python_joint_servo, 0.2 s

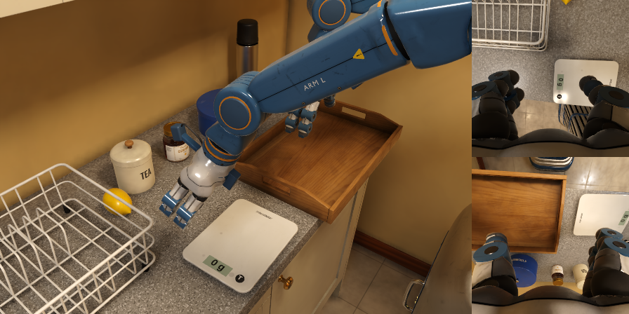R joints -23 38 7 81 -23 72 -52, 492 7 246, 0 0 -100, 0 100 0, 115, tips 0 -72 116, 15 70 117, -15 70 117. L joints -19 23 -37 101 -10 29 88, 540 330 210, 41 11 -91, 13 -99 -6, 80, tips 0 52 116, 15 -51 117, -15 -51 117. Torso joints 247. Camera 175 683 655, 50 -64 -59, -79 -61 -1
right.servo_j([-0.402, 0.669, 0.115, 1.421, -0.398, 1.255, -0.910])
right.gripper.move(0.115)
right.move_thumb(0.000, -0.072, 0.116)
right.move_index(0.015, 0.070, 0.117)
right.move_middle(-0.015, 0.070, 0.117)
left.servo_j([-0.328, 0.407, -0.648, 1.770, -0.170, 0.511, 1.527])
left.gripper.move(0.080)
left.move_thumb(0.000, 0.052, 0.116)
left.move_index(0.015, -0.051, 0.117)
left.move_middle(-0.015, -0.051, 0.117)
torso.move(0.247)

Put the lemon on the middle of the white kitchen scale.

left.servo_j([-0.426, 0.524, -0.729, 1.848, -0.189, 0.213, 1.686])
left.gripper.move(0.077)
